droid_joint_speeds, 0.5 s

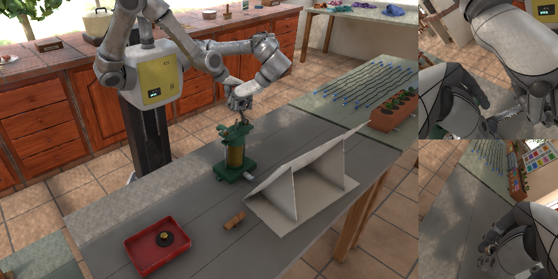R joints 150 25 -131 118 127 2 11, 531 116 202, 17 -5 -98, 28 96 0, 4, tips 17 42 134, 26 62 135, 6 61 135, -11 43 71. L joints 93 46 -66 82 138 -90 -55, 592 73 220, -18 6 -98, 49 87 -3, 9, tips 17 -33 123, 18 -69 124, 7 -47 80, -11 -43 71. Torso joints 596. Base. Camera 1269 -652 765, -63 53 -57, 65 76 -3

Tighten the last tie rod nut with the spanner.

[0.00, -0.04, 0.00, -0.04, 0.02, -0.01, 0.03, 0.97, -0.001, -0.003, 0.001, 0.000, 0.000, 0.000, 0.000, 0.000, 0.000, 0.000, 0.000, 0.000, 0.00, -0.04, 0.02, -0.07, 0.00, -0.10, -0.09, 0.91, 0.000, 0.000, 0.000, 0.000, 0.000, 0.000, 0.000, 0.000, 0.000, 0.000, 0.000, 0.000, 0.000, 0.000, 0.000, 0.000]
